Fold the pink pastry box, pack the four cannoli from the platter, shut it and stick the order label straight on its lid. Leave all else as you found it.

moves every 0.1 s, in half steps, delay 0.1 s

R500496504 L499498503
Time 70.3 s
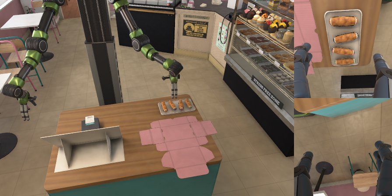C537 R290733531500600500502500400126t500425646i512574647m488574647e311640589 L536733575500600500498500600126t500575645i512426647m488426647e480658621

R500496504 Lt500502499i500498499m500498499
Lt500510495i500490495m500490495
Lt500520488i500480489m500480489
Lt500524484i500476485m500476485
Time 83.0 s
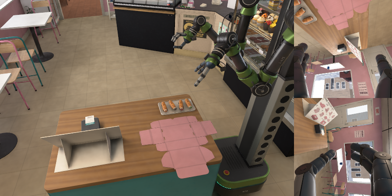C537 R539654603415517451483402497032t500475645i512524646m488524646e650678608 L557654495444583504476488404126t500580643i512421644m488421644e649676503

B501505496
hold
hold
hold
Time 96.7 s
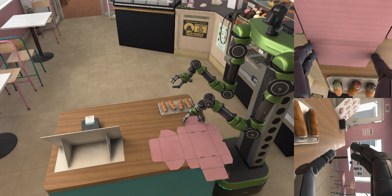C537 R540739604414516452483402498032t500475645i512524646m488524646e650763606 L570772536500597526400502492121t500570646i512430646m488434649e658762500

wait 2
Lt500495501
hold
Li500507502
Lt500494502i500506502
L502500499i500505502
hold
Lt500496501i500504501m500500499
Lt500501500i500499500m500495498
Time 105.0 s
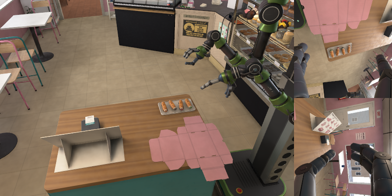C537 R556666563414516452483402498032t500475645i512524646m488524646e666690565 L587680495462590522408462494126t500580643i512421644m488422644e685690455

B495521499
hold
hold
hold
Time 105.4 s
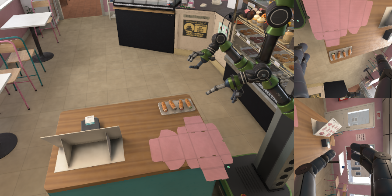C537 R560666553413517453483402497032t500475645i512524646m488524646e670690556 L590680485462590522408462494126t500580643i512421644m488422644e689690446

hold
hold
L505498491
hold
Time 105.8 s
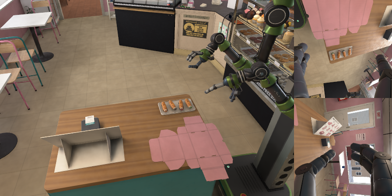C537 R559666556413516453482402498032t500475645i512524646m488524646e670690556 L589680488462590521408462495126t500580643i512421644m488422644e689690446

hold
hold
hold
hold
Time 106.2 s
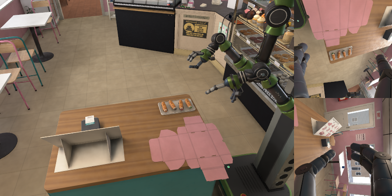C537 R560666554413516453483402498032t500475645i512524646m488524646e670690556 L590680486462590521408462495126t500580643i512421644m488422644e689690446

hold
R527514459511508500500 L502500493520480512500t500499501i500502501m500501501
R551532422519514499500 L500502489537462524500t500491503i500510503m500509503
R576556403523516498500 L502504484553452535500t500488503i500512503m500512503
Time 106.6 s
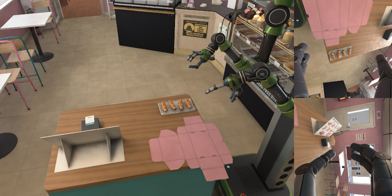C537 R559666555413517453482402498032t500475645i512524646m488524646e672690555 L590680487461590521408462494126t500580643i512421644m488422644e690690445

R588570412517512500500 L506502476555456541500t500489502m500511502
R597582430512506502500 L505502470552464544500t500487500i500513500m500512500
R602582443504502505500 L503504464548474546500t500488500i500512500m500511500
R609572450497498510500 L502506456542484546500t500489500i500511500m500511500
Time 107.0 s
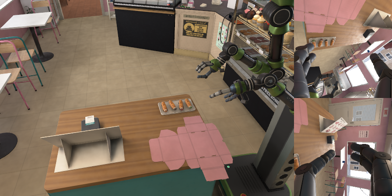C537 R571676540410522463481403488032t500475645i512524646m488524646e698686555 L589680484438572532423452458118t500568646i512432647m488434647e707687436

R616560452490494513500 L505510447538492543500t500489500i500512500m500511500
R616562452485488510500 L508514432532500537500t500489500i500512500m500511500
R609572450481486505500 L510522421526504528500t500489500i500512500m500511500
R592590451478484500500 L509532413516506519500t500489500i500512500m500511500
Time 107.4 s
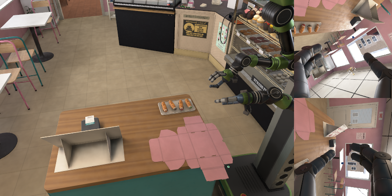C537 R593690529410516460487401491032t500475645i512524646m488524646e725672565 L589681474418541541442447438084t500551646i512450647m488450647e724681433

R577604450480482497500 L502540413508508510500t500489500i500511500m500512500
R563616452483482494500 L485554418505514502500t500497500i500502500m500502500
R553622453484482493500 L464566426506520498500t500498500i500502500m500502500
R547626456488484492500 L445570431510532492500t500498500i500501500m500501500
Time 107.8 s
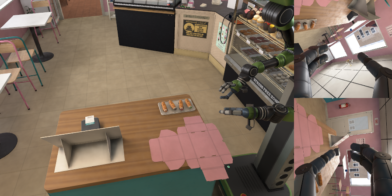C537 R607707521414511450487401501032t500475645i512524646m488524646e732664577 L590687459418531548444447437061t500540646i512462647m488461647e731679449

R541628456490484491500 L439568434516540485500t500494499i500505499m500505499
R537630457494484491500 L454566428523546472500t500499500i500501500m500501500
R531632460496484491500 L478566423531546460500t500496500i500504500m500504500
R526634462501486491500 L507566424540540448500t500501500i500500501m500501500
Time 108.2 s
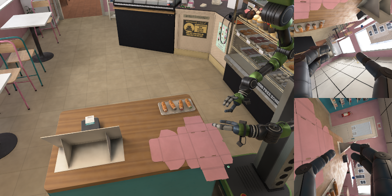C537 R615729513420511441482402506032t500475645i512524646m488524646e723668587 L581699448432531566428456446056t500536645i512464646m488463646e709686456

R522634463505488490500 L525566432545534439500t500499500
R516634464508488488500 L527564444546526432500t500501500
R508634465509490486500 L520562453547520428500
R489632461510492487500 L509562462545512424500
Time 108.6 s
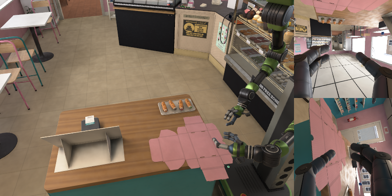C537 R619749507425515436477403504032t500475645i512524646m488524646e709675588 L583709438456530585410490457055t500536645i512464647m488465647e690689448

R478622459511496489500 L499562466545506422500
R477582470510498492500 L491564471539500420500
R488540485 L486566475537496419500
L481568479532490417500
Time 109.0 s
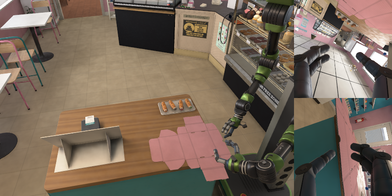C537 R616773500429523434471404498032t500475645i512524646m488524646e696683579 L584722431475518595418548469055t500537646i512464647m488464646e678689438

L479570485527486416500
L477574485521482417500
L474580489514480415500
L473584487507478415500
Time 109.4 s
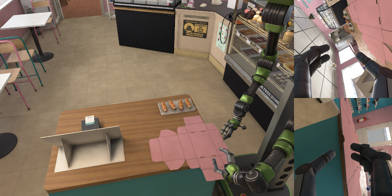C537 R616775500429525434469405496032t500475645i512524646m488524646e695684578 L580734427475512596454586477055t500537646i512464647m488464646e666685429

L474584489502476413500
L477584492495474416500
R503500501 L481578495488474421500
L490554497489482444500
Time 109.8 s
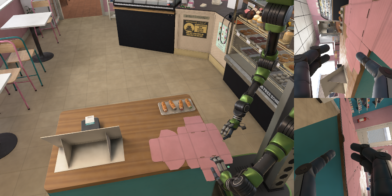C537 R616775499429526434469405496032t500475645i512524646m488524646e695684578 L575749425471522593506597478055t500537646i512464647m488464646e653680422

hold
L500506500496498491500
hold
hold
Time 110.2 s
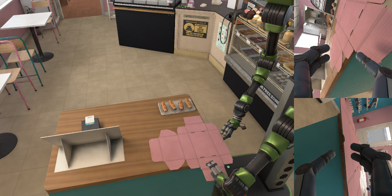C537 R616775500429526434469405496032t500475645i512524646m488524646e695684578 L574756424470534589531592476055t500537646i512464647m488464646e646676419

R493500492t500504500i500497500m500497500
R484500487t500505500i500496500m500496500
R477502481t500505500i500496500m500496500
R476502482t500505500i500496500m500496500
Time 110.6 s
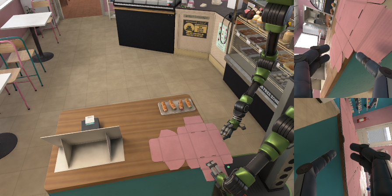C537 R615775498429525434469405496027t500478645i512522646m488522646e694684577 L574756424471534589531592475055t500537646i512464647m488464646e646676419

R475502480500498500500t500505500i500496500m500496500
R477500481t500505500i500496500m500496500
R485500489t500505500i500496500m500496500
R493500494t500505500i500496500m500496500
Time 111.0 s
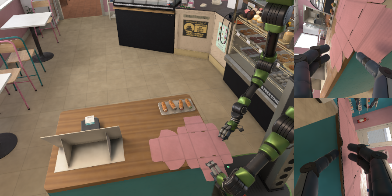C537 R611775495429525434469405496018t500483645i512518646m488518646e691686574 L574756424471534589531592475055t500537646i512464647m488464646e646676419

Rt500505500i500496500m500496500
Rt500505500i500496500m500496500
Rt500505500i500496500m500496500
Rt500505500i500496500m500496500
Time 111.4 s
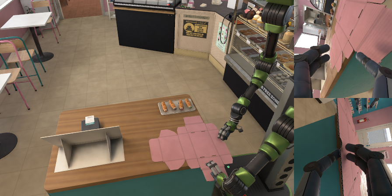C537 R609776494430525434469405496008t500489645i512513646m488513646e690686573 L574756424471534589531592475055t500537646i512464647m488464646e646676419

Rt500499500i500496500m500501500
Ri500496501
Rt500499499i500496500
Rt500502499i500500499m500499500
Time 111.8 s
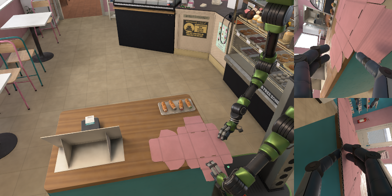C537 R609776494430525434469405496003t500491646i512509646m488513647e690686573 L574756424471534589531592475055t500537646i512464647m488464646e646676419

Rt500513494i500492496m500491497
Rt500524487i500484491m500482492
Rt500529482i500478488m500477488
Rt500527483i500478488
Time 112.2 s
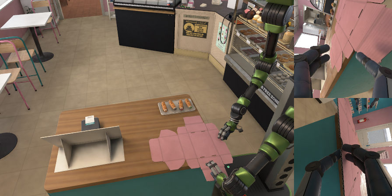C537 R609776494430525434469405496000t500493644i512507645m488511646e690686573 L574756424471534589531592475055t500537646i512464647m488464646e646676419

hold
R503494501
R510474503502500493500
R517448504503498486500
R524430508503496481500
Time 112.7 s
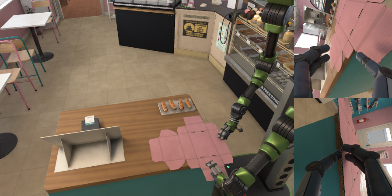C537 R610774494430526434469405496000t500494644i512507645m488510645e691686574 L574757424471534589531592475055t500537646i512464647m488464646e646676419

R529424508503496480500
R534424510502498482500
R536426509502498482500 L501502504
R539430511500496485500 L498514518
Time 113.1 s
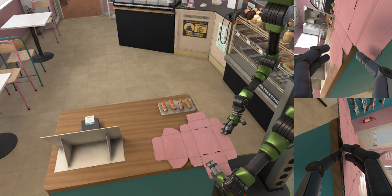C537 R614762495435535433458409493000t500494644i512507645m488510645e699682580 L574756424471534589531592475055t500537646i512464647m488464646e646676419

R539432511500496485500 L496528534
R543432511501496487500 L497538546
R543436511501498487500 L498538548
R532456509501498491500 L499528535
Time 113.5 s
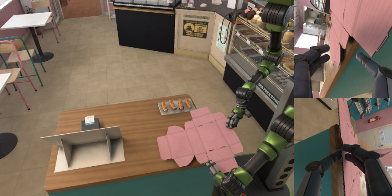C537 R621751497439542432450414492000t500494644i512507645m488510645e705678586 L573760429471534589531592475055t500537646i512464647m488464646e644674420

hold
R505492502
hold
hold
